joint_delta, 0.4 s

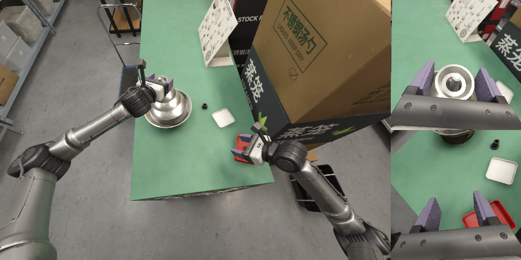R joints 15 45 -28 130 60 -62 -11, 423 -154 177, 39 66 -64, 86 -50 1, 60. L joints 53 41 -61 105 11 -47 -123, 656 169 258, 91 -26 -33, -28 -96 0, 72. Torso joints 468. Base. Camera 221 4 716, 43 3 -90, 6 -100 0

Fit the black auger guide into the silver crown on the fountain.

R500501500500501500499500 L461544510613467439536500 B500500500
